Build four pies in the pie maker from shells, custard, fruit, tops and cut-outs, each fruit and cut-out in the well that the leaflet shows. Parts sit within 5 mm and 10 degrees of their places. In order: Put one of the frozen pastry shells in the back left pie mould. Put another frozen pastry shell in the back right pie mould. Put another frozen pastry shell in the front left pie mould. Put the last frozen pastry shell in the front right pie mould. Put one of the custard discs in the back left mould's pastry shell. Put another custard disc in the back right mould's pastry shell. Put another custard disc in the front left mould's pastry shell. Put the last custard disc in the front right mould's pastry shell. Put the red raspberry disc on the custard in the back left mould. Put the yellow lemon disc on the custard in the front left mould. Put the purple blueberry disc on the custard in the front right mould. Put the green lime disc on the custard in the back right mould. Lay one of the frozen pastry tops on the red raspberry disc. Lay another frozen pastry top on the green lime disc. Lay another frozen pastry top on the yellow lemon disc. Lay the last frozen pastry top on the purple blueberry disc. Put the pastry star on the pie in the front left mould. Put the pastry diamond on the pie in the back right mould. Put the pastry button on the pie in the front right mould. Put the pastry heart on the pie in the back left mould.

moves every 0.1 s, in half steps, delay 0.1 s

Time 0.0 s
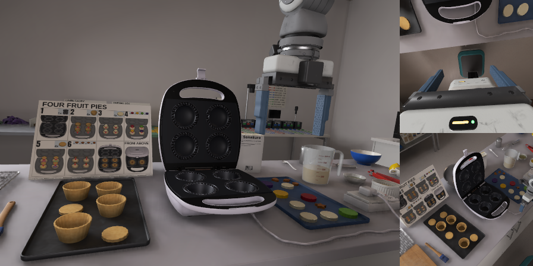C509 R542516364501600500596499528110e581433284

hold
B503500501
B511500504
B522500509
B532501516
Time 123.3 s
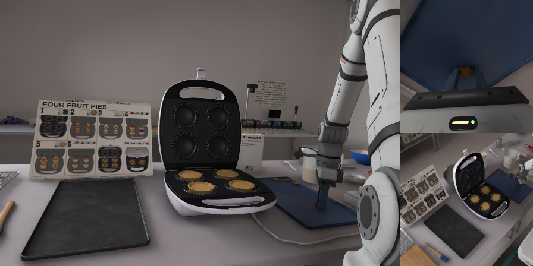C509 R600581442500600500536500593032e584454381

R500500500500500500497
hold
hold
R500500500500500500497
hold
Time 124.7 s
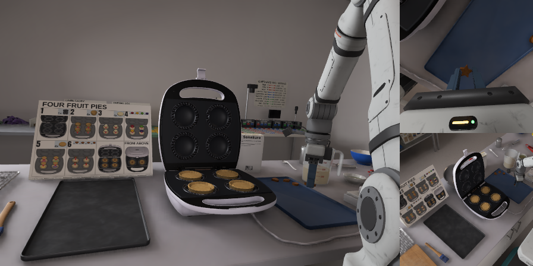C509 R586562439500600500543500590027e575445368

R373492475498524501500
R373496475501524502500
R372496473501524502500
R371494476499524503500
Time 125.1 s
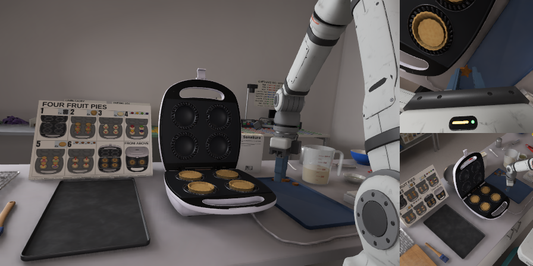C509 R560559433501600500558500581027e565442362

R371496476498524501500
R371498476498524501500
R373498475499522503500
R376498476499520503500
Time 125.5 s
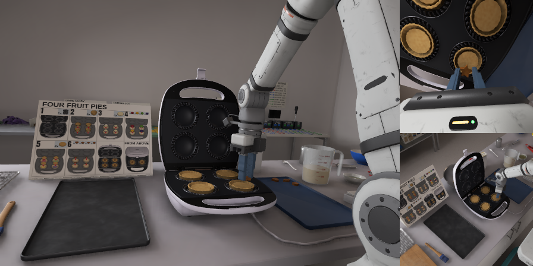C509 R533558428501600500571499570027e555441360

R387502479499518503500
R402506482498514501500
R432510487
R460514492501504502500
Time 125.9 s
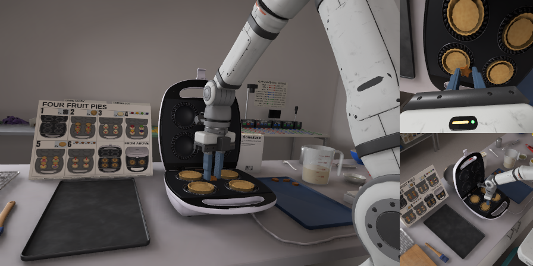C509 R510558423501600500579500561027e546443360

R482512496
hold
hold
hold
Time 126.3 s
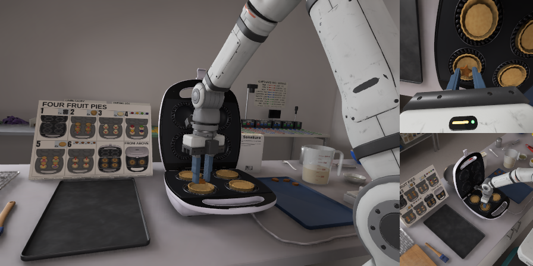C509 R505560422500600500581500559027e543444360

R504506503498500501500
R505512504
R503516505500502500500
R501512502
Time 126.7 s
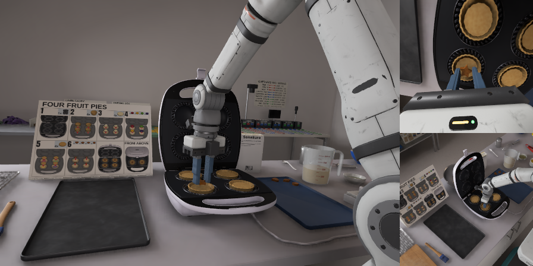C509 R505562422500600499581501559027e543445362

R500506500
R500504500500500500508
hold
hold
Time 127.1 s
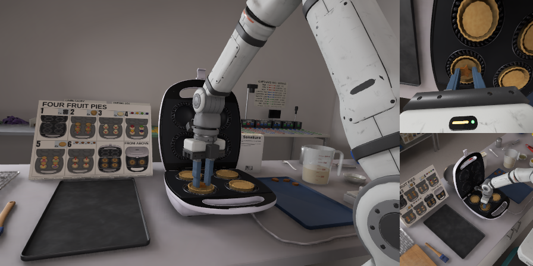C509 R505564423500600500581500558027e543445363

hold
hold
hold
R503480501
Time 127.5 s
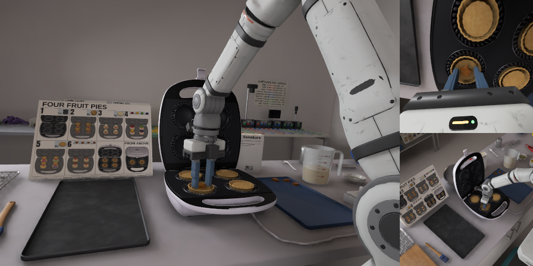C509 R505564423500600500581500558035e543445363

R507462505500502500495
R526458523500506500500
R550470543500512500500
R574486567499522498500
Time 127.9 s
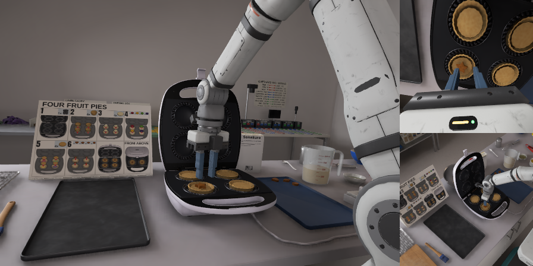C509 R509557426500600500583500556030e545444361

R591496581499532498500
R598506586500540500500
R601510587502544499500
R601514587502546499500
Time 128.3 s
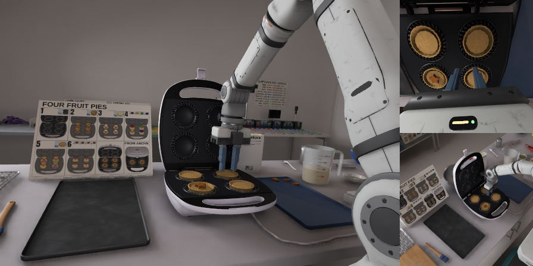C509 R527557442500600499594501534030e551446368

R599514588502546499500
R600514589500546500500
R601514587500546500500
R601514587502548499500
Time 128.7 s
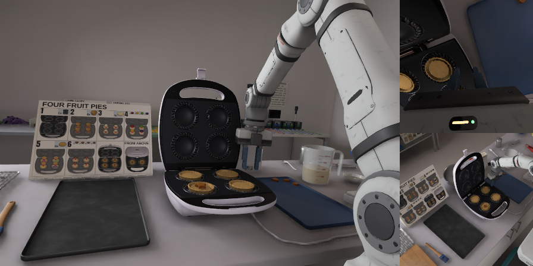C509 R548559461499600499600501502030e559453381

R601514587501548497500
R601514587501546497500
R599516588500546500500
R599518588500544500500
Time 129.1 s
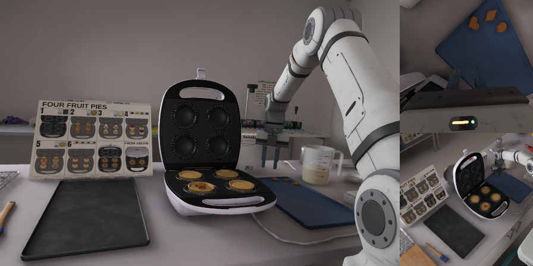C509 R569562479500600499595500468030e568464394

R597522584502538499500
R586530576502530499500
R571534562502522499500
R544538540502512499500
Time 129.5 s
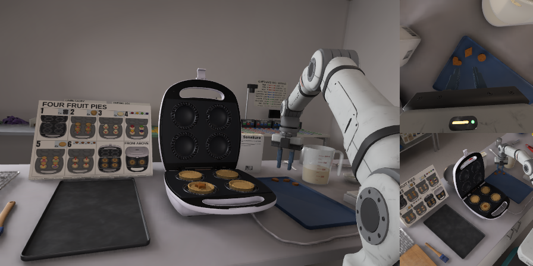C509 R588567496500600499583500445030e578482407

R522534520502506499500
R506520506
hold
R500500500
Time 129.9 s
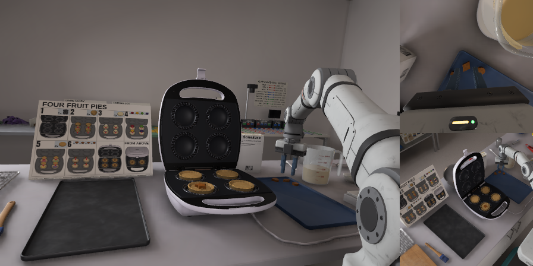C509 R593573500500600500581500441030e581492411

hold
R500502500
R500512500500498500500
R500524500
R500530500
